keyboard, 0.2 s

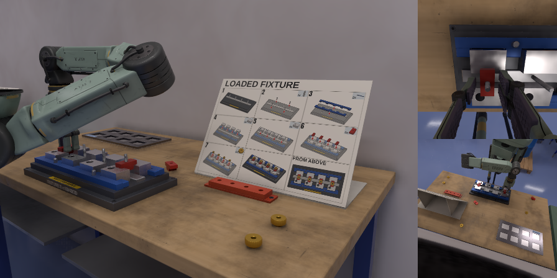R -427 218 950, 0 100 0, 79 0 -61, 39. Base. Camera 1164, 0 22 98, 100 2 0

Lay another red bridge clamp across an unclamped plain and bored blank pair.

> r2
